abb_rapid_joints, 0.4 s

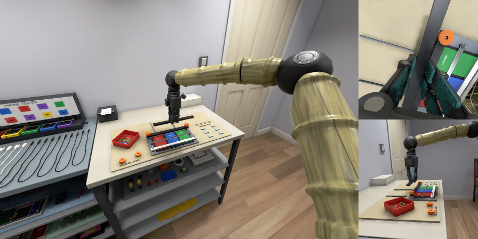R joints 123 19 59 83 -55 -77 -60, 820 -7 89, -1 2 -100, -94 -35 0, 20. Torso joints 400. Camera 141 -5 474, 87 -4 -50, -5 -100 0
MoveAbsJ [122.7,19.1,59.0,82.6,-55.1,-77.2,-59.6], vmax, fine, tool0;
g_MoveTo 19.6;
Set_torso [400.3];

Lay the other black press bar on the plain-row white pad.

MoveAbsJ [128.7,23.9,58.4,100.0,-55.9,-72.7,-49.3], vmax, fine, tool0;
g_MoveTo 13.8;
